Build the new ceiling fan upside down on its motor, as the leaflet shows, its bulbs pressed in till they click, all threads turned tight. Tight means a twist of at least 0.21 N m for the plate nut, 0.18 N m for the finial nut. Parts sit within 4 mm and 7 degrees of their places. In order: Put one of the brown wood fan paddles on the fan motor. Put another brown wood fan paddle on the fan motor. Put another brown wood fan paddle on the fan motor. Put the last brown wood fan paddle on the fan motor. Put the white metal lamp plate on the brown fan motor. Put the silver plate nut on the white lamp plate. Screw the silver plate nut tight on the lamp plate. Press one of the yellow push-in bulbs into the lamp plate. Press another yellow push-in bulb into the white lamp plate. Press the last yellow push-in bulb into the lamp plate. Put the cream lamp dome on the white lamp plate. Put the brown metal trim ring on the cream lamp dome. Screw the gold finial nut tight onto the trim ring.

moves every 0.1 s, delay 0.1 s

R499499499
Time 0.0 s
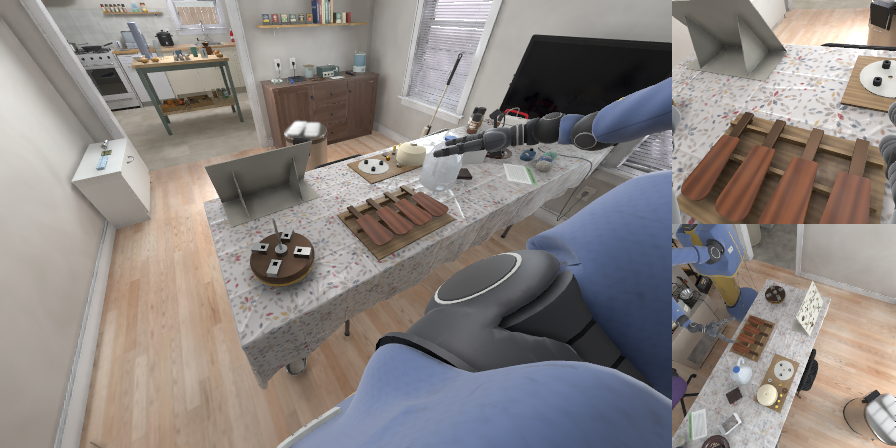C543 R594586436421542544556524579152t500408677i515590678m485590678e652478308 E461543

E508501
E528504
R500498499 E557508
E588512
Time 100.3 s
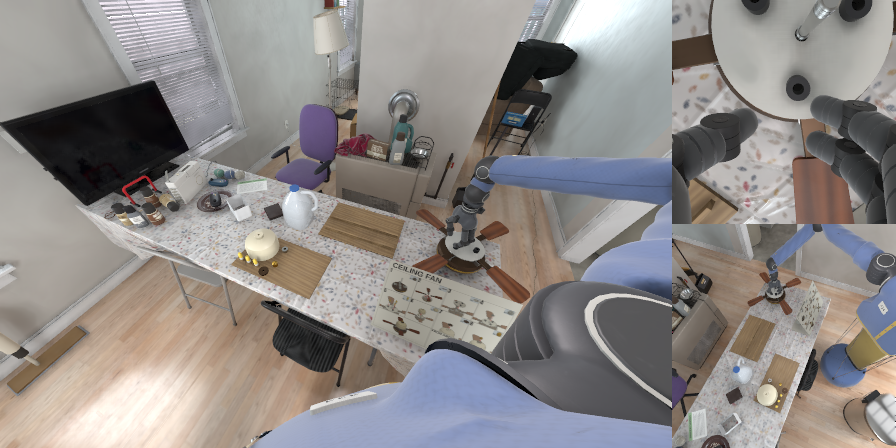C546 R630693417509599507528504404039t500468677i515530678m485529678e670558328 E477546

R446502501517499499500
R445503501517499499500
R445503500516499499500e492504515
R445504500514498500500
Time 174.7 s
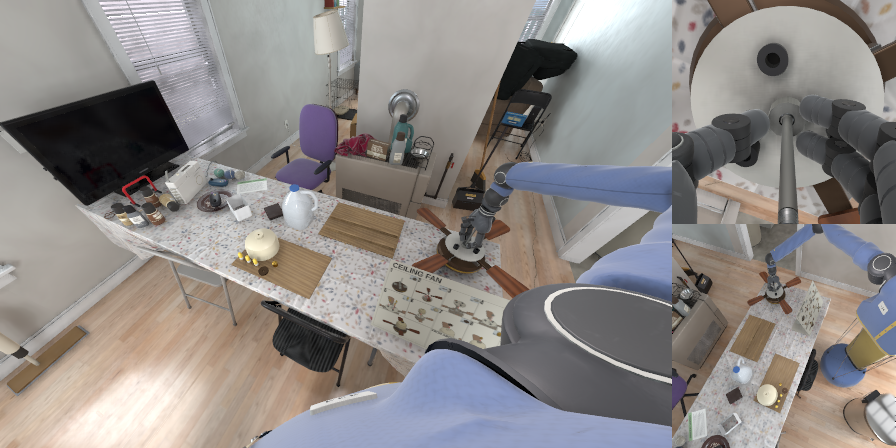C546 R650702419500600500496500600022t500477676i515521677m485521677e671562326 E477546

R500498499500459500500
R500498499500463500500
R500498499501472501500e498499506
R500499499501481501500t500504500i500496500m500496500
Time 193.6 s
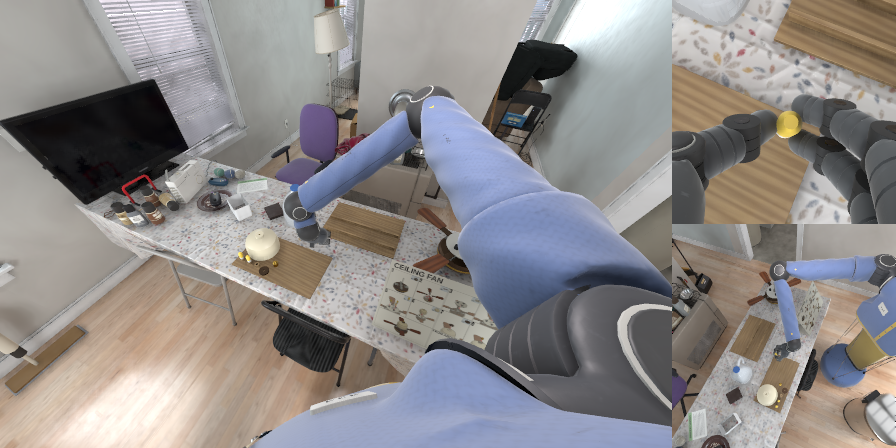C546 R481690413503583556600501493008t500485676i515515678m485515679e557553395 E477546

R550483505499504499500i500495498m500492497
R552484504499505499500t500506498i500496499
R553483504500505499500
R553483504500504499500e555488485
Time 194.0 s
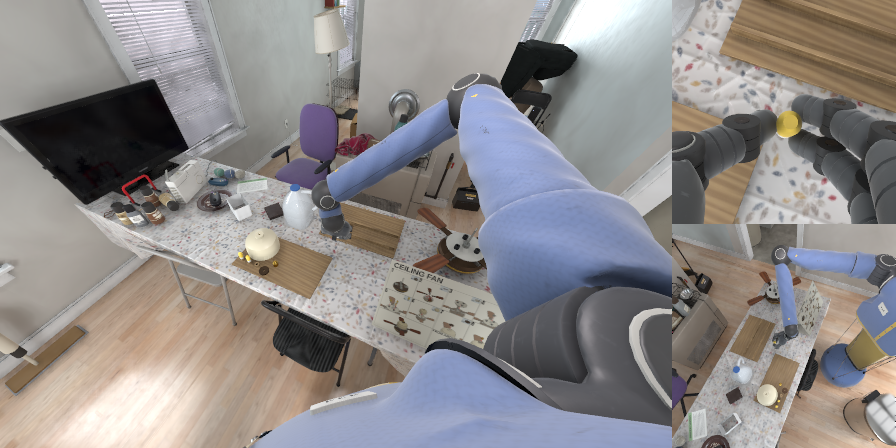C546 R504683416507584555599501487008t500484676i515515678m485515679e579546392 E477546

R552483505499504499500e556489482
R552483504499504499500e556490479
R552484504500505500500e556492476
R552483504500505500500e556493473
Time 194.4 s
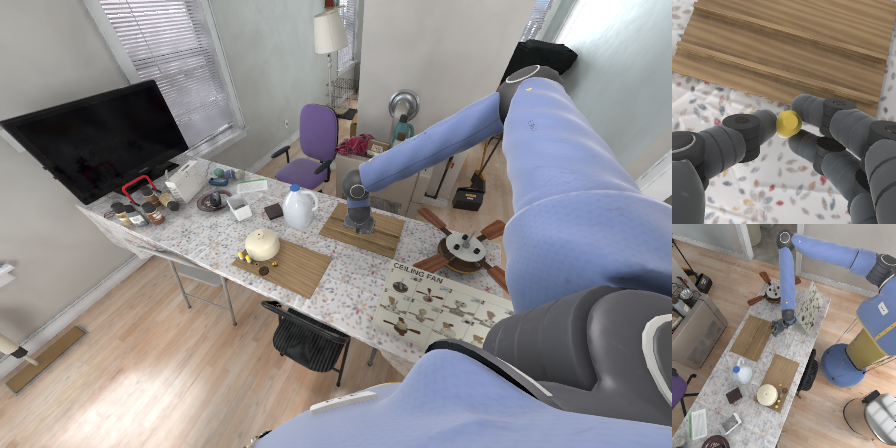C546 R528676418510584553598500481008t500484677i515515678m485515679e603541385 E477546

R552484504499504499500
R552484504499504499500
R552485504500504499500
R553486504500505499500e551502462
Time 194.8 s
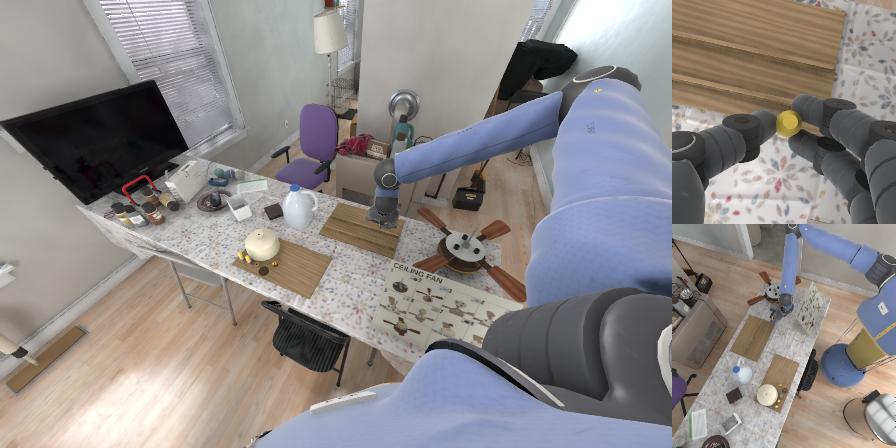C546 R551670421514585552597500475008t500484677i515515678m485515679e627538372 E477546

R554489504500505499500e547505462
R553491504500504499500
R552494504500504499500e547522454
R551495504500504500500e546531453
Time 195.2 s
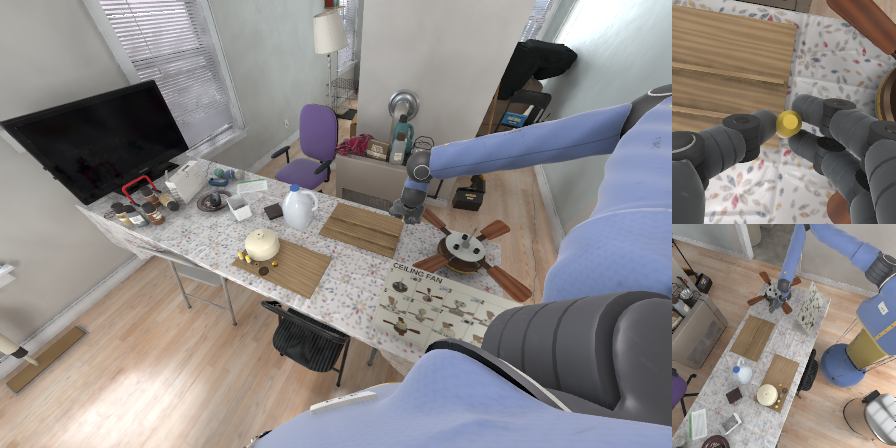C546 R574666423518585550595499469008t500484677i515515678m485515679e649541355 E477546

R552496504501505499500e538528454
R555497504501505499500e533519456
R555498504500504499500
R554498504500504499500
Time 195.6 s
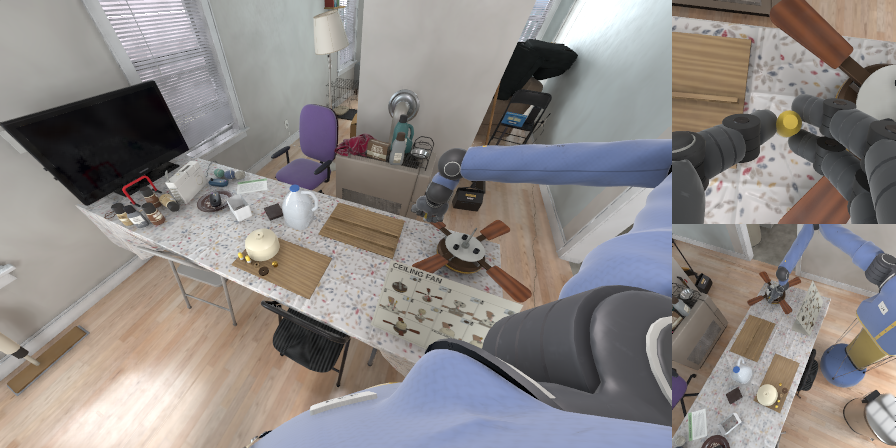C546 R598666426521585548593498462008t500484677i515515678m485515679e665551335 E477546

R553497504501504499500
R554498503501505499500
R554499503501505499500
R553501504501504500500
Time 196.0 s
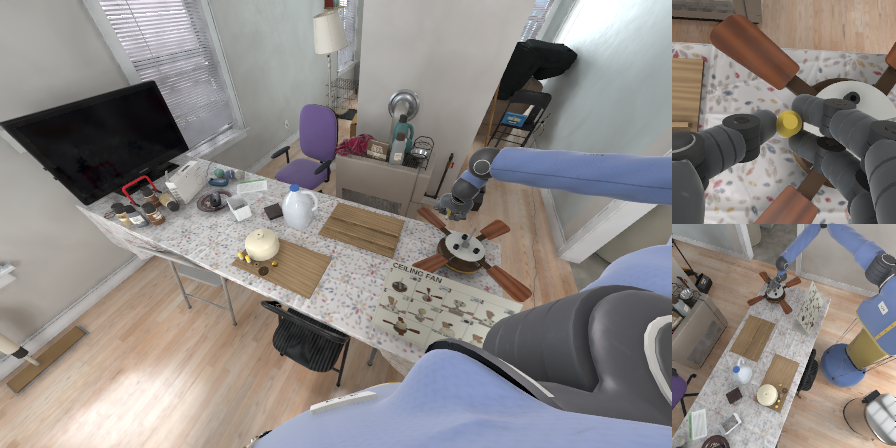C546 R622666428525585547590497456008t500484677i515515678m485515679e675555319 E477546

R551507504501504500500
R548514503501504499500t500508497i500495498
R538521502501503499500t500509497i500494498m500491497
R527525501501502499500t500510496i500493497m500490496e501503497
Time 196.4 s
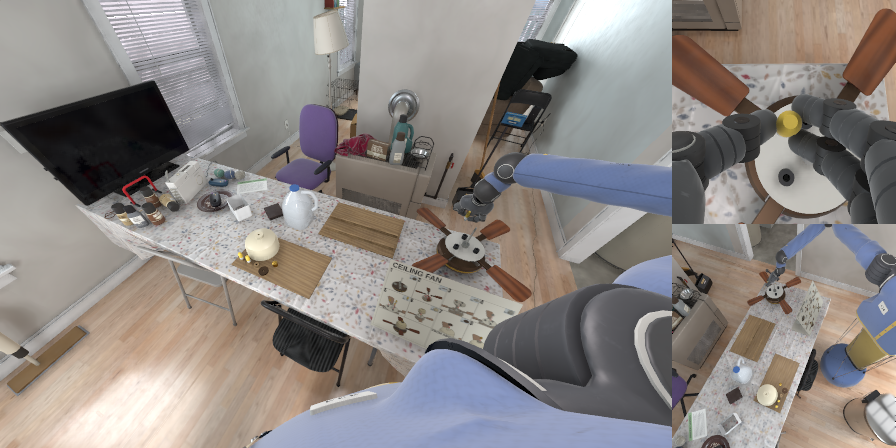C546 R644671431528584546587497451008t500484676i515515678m485515679e680557309 E477546

R518529500e498503504
R512531500500501500500e496502509
R507533499500501500500
R503530499
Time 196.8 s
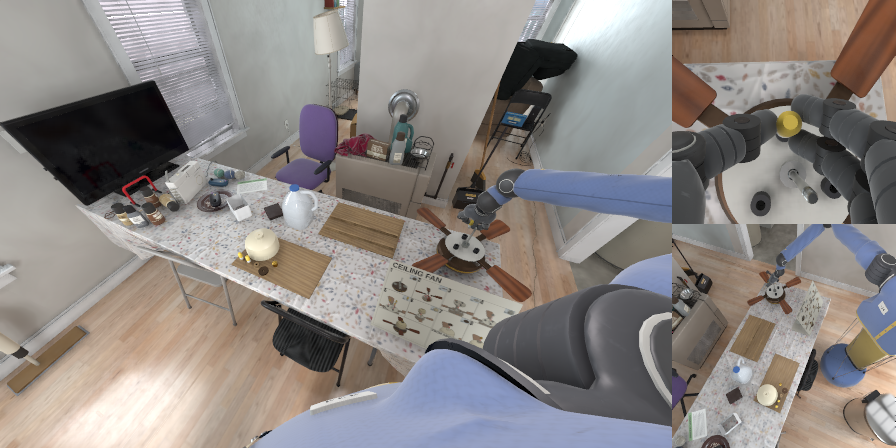C546 R652685431530584545586497449008t500484676i515515678m485515679e679558310 E477546

R501524497
R500515498
R498506498t500508497i500495498m500491496
R499501498t500506498i500496499m500492497
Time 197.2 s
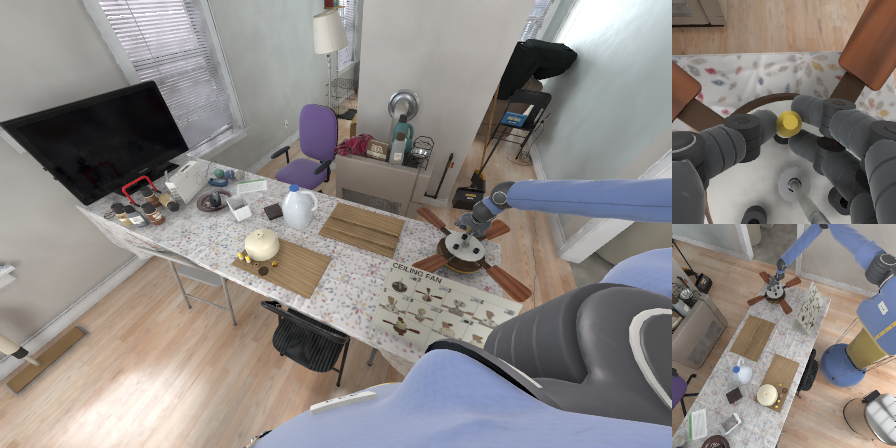C546 R653695431530584545586497449008t500484676i515515678m485515679e677557315 E477546

hold
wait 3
R499497499
hold
hold
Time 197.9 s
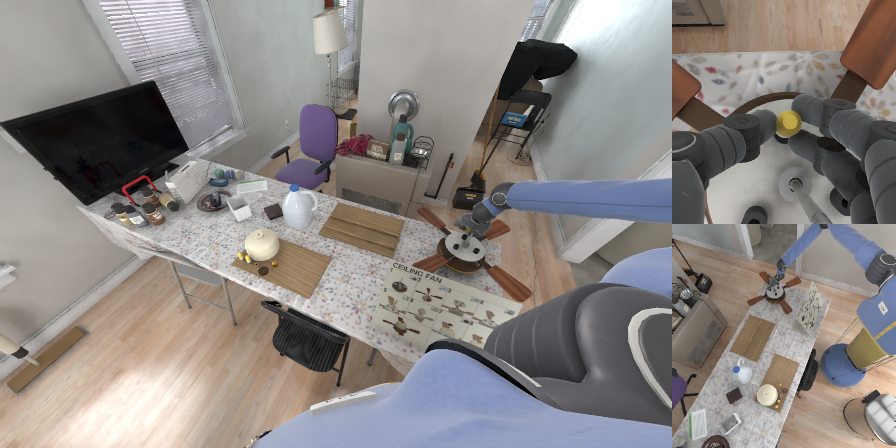C546 R653695431530584545586497449008t500484677i515515678m485515679e677557316 E477546

R499498498
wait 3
R499499498499500500500
R500500498
R500499498499501500500
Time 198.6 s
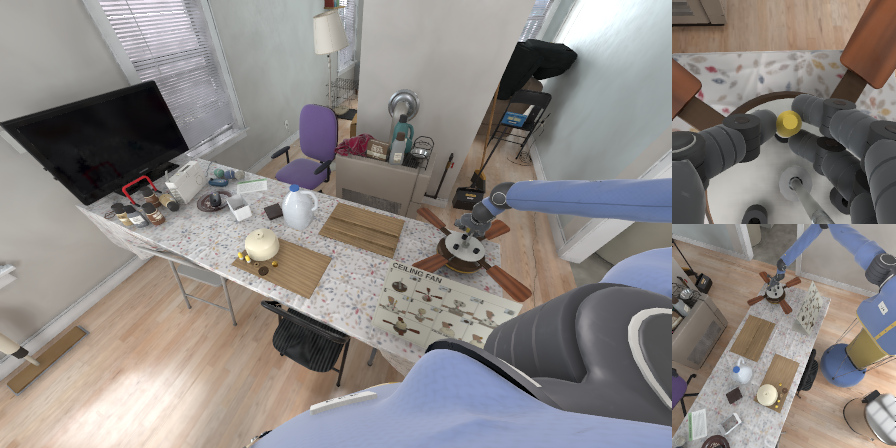C546 R652695431530584545586497449008t500484677i515515678m485515679e676557316 E477546

hold
R499498498
hold
hold
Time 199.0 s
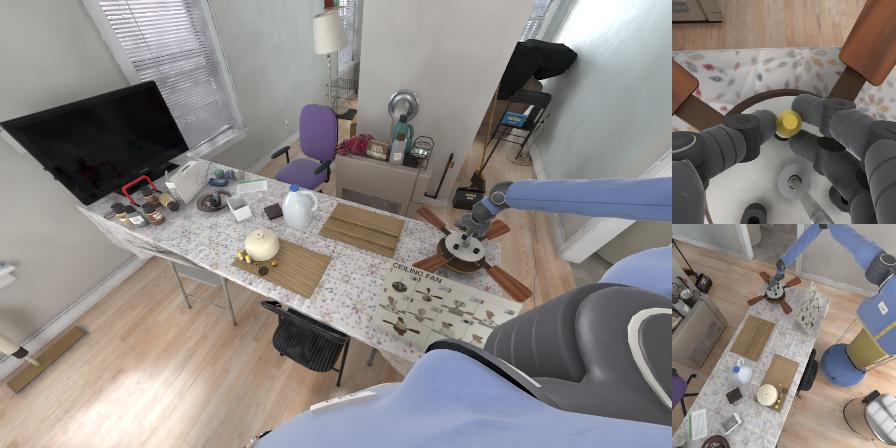C546 R653696430530585544586496448008t500484677i515515678m485515679e676557316 E477546

R499499499499500499500
R499500499
R499501499
R499503499
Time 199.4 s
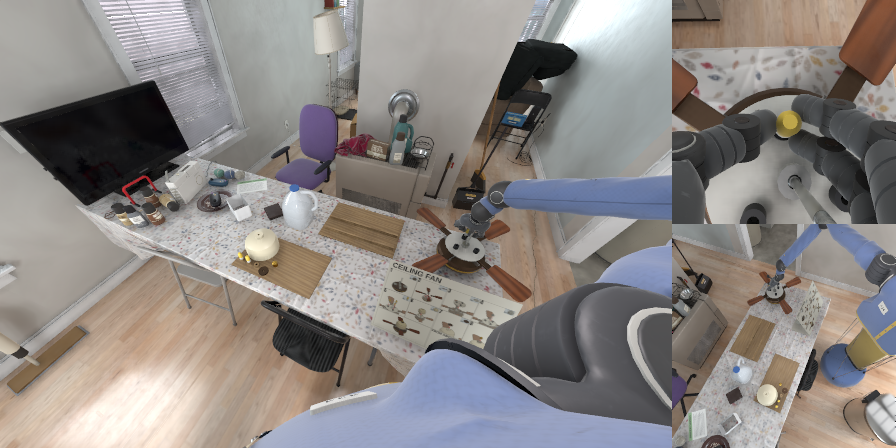C546 R653696430531585543585495448008t500484677i515515678m485515679e676557318 E477546

R499504499
R499504499
hold
R499499498
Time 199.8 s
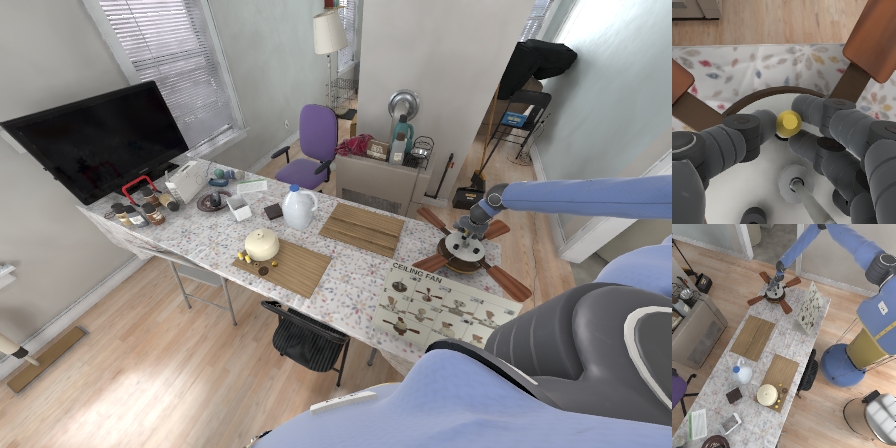C546 R653699431531585543585495448008t500484677i515515678m485515679e675557319 E477546

hold
hold
R500499498t500509496i500493497m500491496
R500500499t500516493i500488495m500485494
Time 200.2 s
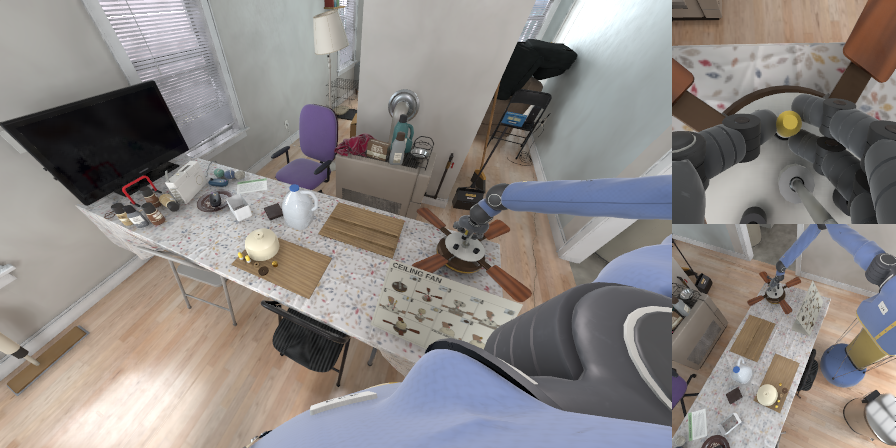C546 R652699431531585543585495448008t500484677i515515678m485515679e675557319 E477546

R500501499t500524488i500482492m500479491
R500503499t500525487i500481491m500478490
R500506500t500528485i500479490m500476488
R501509500t500530484i500477489m500473487e495504508
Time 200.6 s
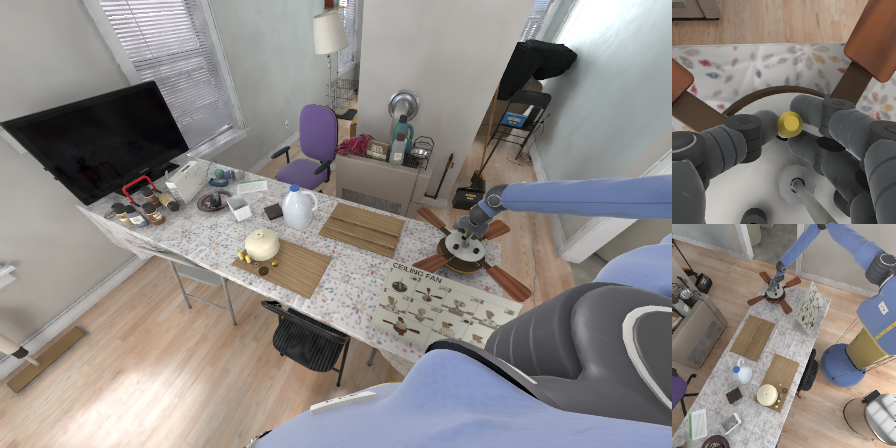C546 R653699431531585543585495448006t500486676i515514677m485514678e675557320 E477546

R502511500t500531482i500476489m500472487e495504508
R503512500e494503508
R503512501e495502507
Re496504506
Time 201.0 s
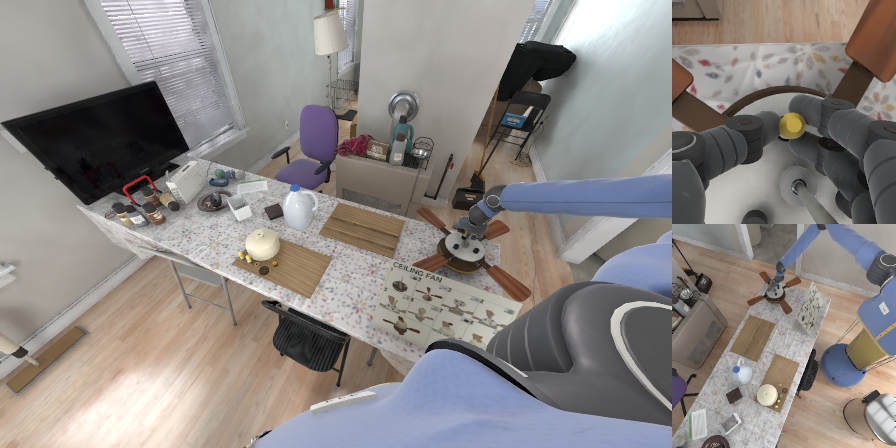C546 R653700433531585543585495448004t500487674i515513677m485515678e675558323 E477546

hold
hold
R502507499
R501503498
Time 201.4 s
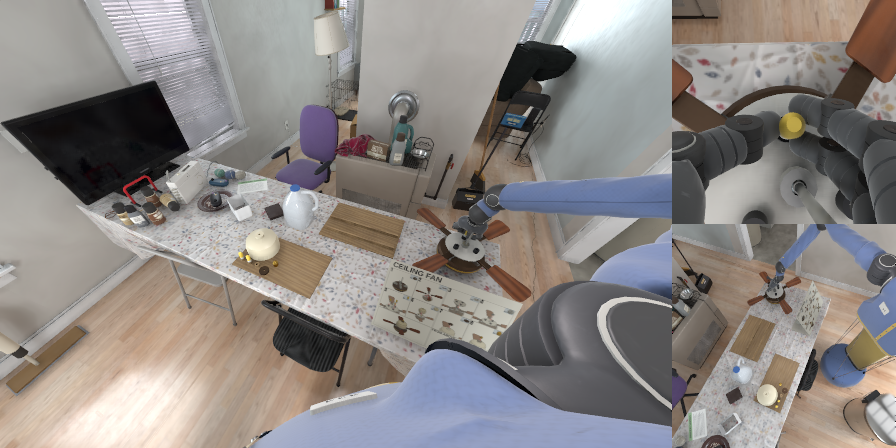C546 R654700433531585542585494448004t500487674i515513677m485515677e675558323 E477546

R500499497
R500496496
hold
R499496497
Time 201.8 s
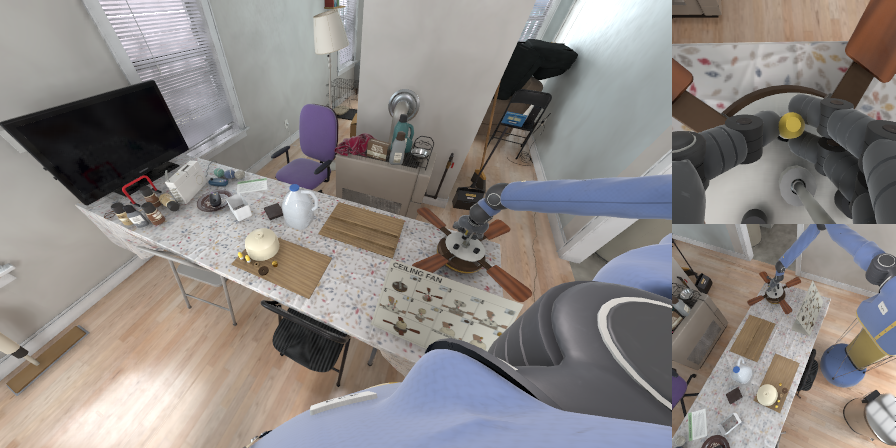C546 R653699431531585542586495449004t500487675i515512677m485515678e674558320 E477546

R499496497
hold
Rt500524488i500482492m500478491
R500497497t500508497i500494498m500492498
R500498497t500499500i500501500m500501500
Rt500498500i500502500m500502500
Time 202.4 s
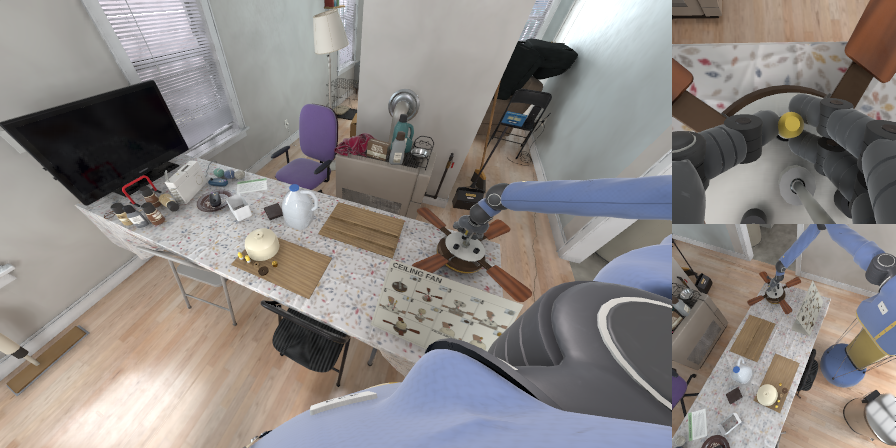C546 R653699431531585542586495449006t500486676i515513678m485515678e675558319 E477546

Rt500498499i500503499m500503500
R499494498t500497499i500503499m500504500
R499486498t500489500i500512499m500511500
R499475499t500488501i500514500m500509500
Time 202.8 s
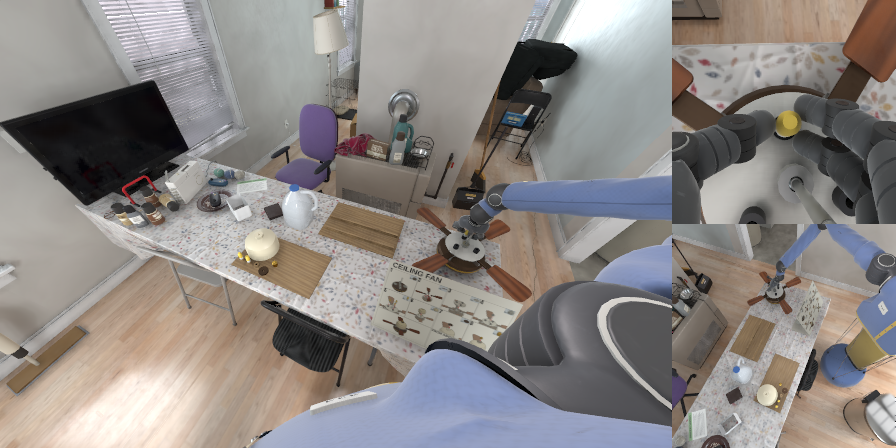C546 R653698430531585543586495448015t500481675i515518678m485519678e675558319 E477546

R499467500t500492501i500509500
R498464499i500503501
R496464498i500499501
R492464499500500500500i500499500
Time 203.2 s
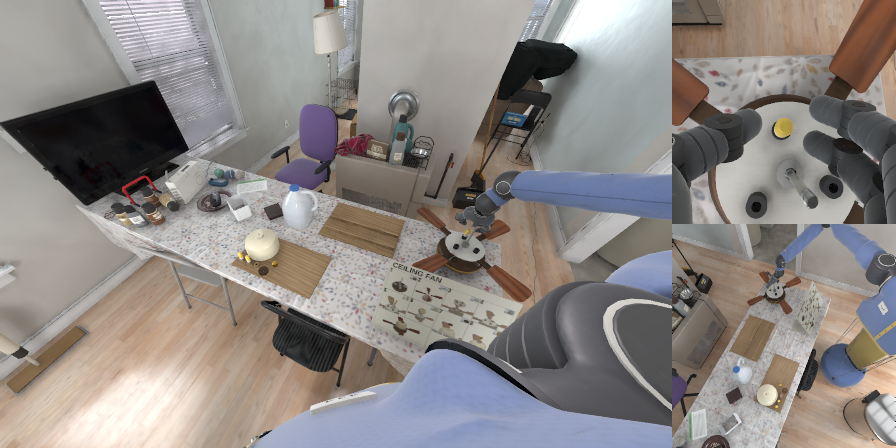C546 R652684430530585543586495449034t500472676i515528678m485527678e678556313 E477546

R487465499500499500500t500503501i500496500m500497500
R481468498500498501500t500503499i500496499m500496499
R475470497500498502500t500514496i500488497m500488497
R465474495501498502500t500504499i500497499m500497499
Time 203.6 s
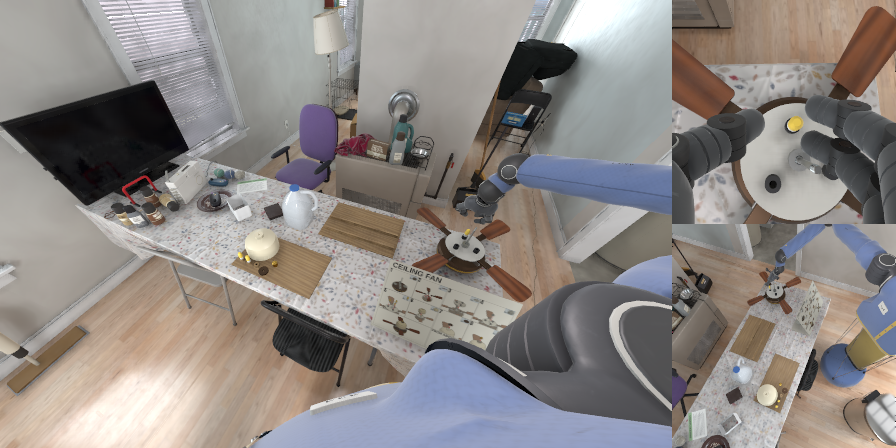C546 R646670430528585544587497450027t500475676i515524678m485524678e680555309 E477546

R455478494501496502500t500512497i500491498m500491498
R449486494501495503500t500494503i500504502m500505502
R447493494501496503500m500505502
R446497494501496503500
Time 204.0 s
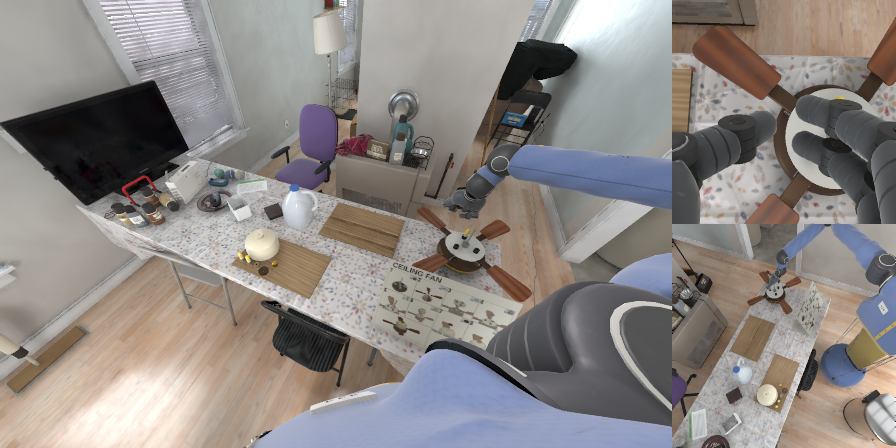C546 R626663428522585547590501455017t500480675i515520677m485519677e679555311 E477546

R445498494501495504500
R445500493500495504500t500499500
R446502492500495503500
R446503493500495503500e483497529
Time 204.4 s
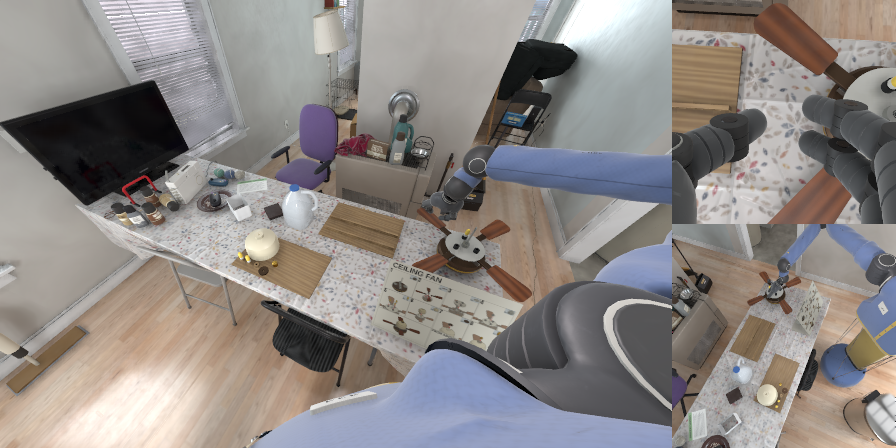C546 R602663426515586549592506462026t500475677i515523678m485523678e674555321 E477546

R445505493499496503500e481497532
R441506493499495503500e477499535
R443508493499495503500e478500533
R447507494499496503500
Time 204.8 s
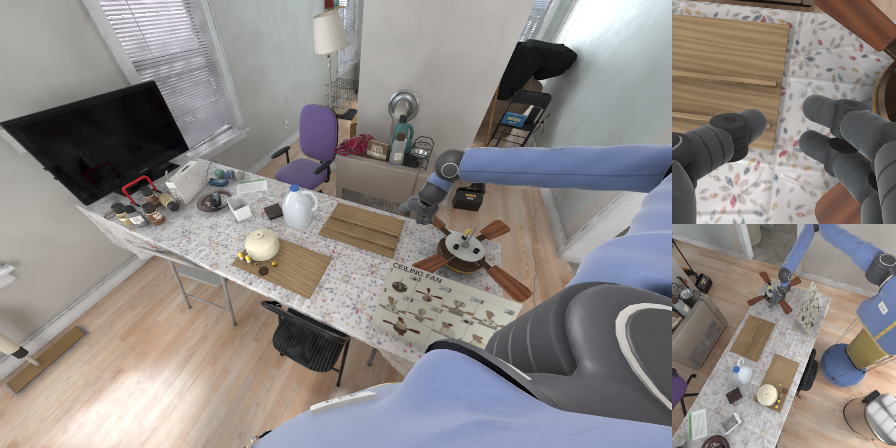C546 R578666423508586550594509468026t500475677i515523678m485523678e666554335 E477546

R447507493499496503500
R447508492499495503500
R447508493499495503500
R447508493499496503500e470502531
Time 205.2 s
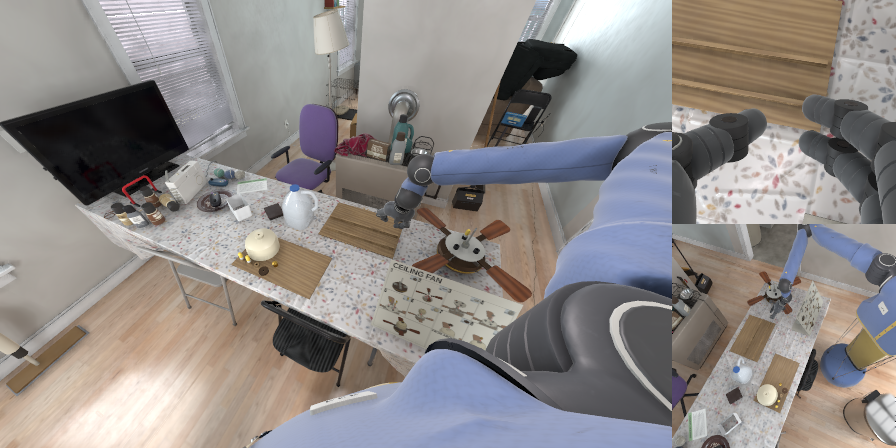C546 R555670420502587549596512474026t500475677i515523678m485523678e654556350 E477546

R446507493499496503500
R446507494499495503500
R446508493499495503500
R447507493499495503500e466507524
